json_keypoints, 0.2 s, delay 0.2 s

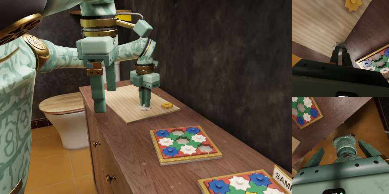R 412 3 1000, 0 0 -100, 0 -100 0, 110. L 472 382 824, 0 0 -100, 75 -66 0, 12. Base. Camera 515 -450 1169, -4 93 -36, 100 4 -3
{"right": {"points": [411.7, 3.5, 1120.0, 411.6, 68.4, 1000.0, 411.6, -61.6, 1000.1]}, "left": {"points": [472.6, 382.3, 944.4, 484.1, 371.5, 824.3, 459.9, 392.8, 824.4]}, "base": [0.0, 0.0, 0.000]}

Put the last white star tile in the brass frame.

{"right": {"points": [411.7, 3.3, 1120.0, 411.7, 68.3, 1000.0, 411.7, -61.7, 1000.0]}, "left": {"points": [536.3, 305.8, 942.6, 544.5, 299.5, 822.6, 528.4, 311.9, 822.6]}}
